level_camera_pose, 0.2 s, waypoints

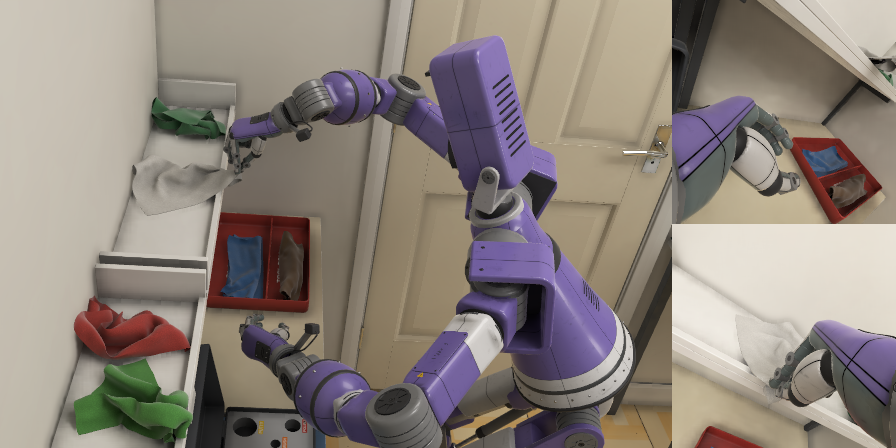R -122 914 1421, -23 97 1, -97 -23 4, 0, tips 13 42 124, 24 46 124, 2 50 126, -10 43 56. L -28 1130 1174, 16 42 89, 98 0 -18, 31, tips 15 -24 125, 24 -70 125, 6 -70 125, -10 -40 66. Base. Camera 1305, 6 59 80, 100 -9 0
R470728605477597501403477504000t500500500i500500500m500500500r500500500 L493782543516542589598500482031t500500500i500500500m500500500r500500500 B500500500

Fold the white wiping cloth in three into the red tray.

R470727605478597501403478504000t505522490i496491496m503488493r500499501 L493783544516542589598500482032t500500499m500500499
